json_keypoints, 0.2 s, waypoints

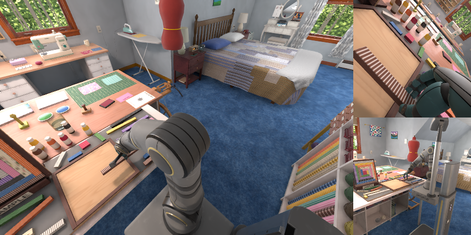R 416 30 77, -5 0 -100, 100 1 -5, 18, tips 13 25 104, 20 55 105, 6 55 105. Base. Camera -4 99 670, 49 -52 -70, -73 -69 0
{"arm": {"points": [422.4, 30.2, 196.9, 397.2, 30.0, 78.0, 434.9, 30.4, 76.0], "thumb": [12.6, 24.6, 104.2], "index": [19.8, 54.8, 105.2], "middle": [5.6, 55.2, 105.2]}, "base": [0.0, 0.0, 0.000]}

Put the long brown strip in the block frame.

{"arm": {"points": [403.1, 85.8, 195.8, 391.7, 85.7, 75.8, 415.0, 85.6, 75.8], "thumb": [13.8, 33.7, 101.8], "index": [19.2, 49.8, 104.0], "middle": [5.3, 49.9, 103.2]}, "base": [0.0, -0.7, -0.001]}
